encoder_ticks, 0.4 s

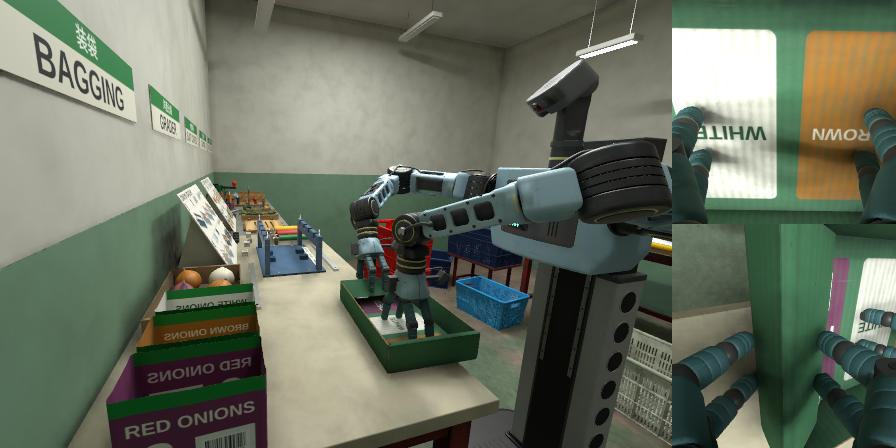R joints 100 55 -113 103 112 -55 -49, 473 -152 834, 2 44 -90, 4 90 44, 43, tips 19 -28 131, 19 31 131, -19 31 131, -19 -29 131. L joints 103 14 -117 86 106 -68 -27, 482 31 814, 0 0 -100, 4 100 0, 112, tips 19 66 131, 19 -66 131, -19 -66 131, -19 66 131. Torso joints 603. Base. Camera 818 548 1158, -31 -93 -19, -95 31 3
3185,2671,765,3224,3328,1417,1490,43,19,-28,131,19,31,131,-19,31,131,-19,-29,131,3223,2211,717,3022,3250,1277,1739,112,19,66,131,19,-66,131,-19,-66,131,-19,66,131,603,0,0,2048

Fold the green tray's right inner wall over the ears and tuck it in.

3256,2510,706,3205,3211,1294,1684,31,19,-21,130,19,24,130,-19,24,130,-19,-18,129,3283,2351,783,3109,3320,1277,1676,111,19,65,131,19,-65,132,-19,-65,131,-19,64,132,605,0,0,2048
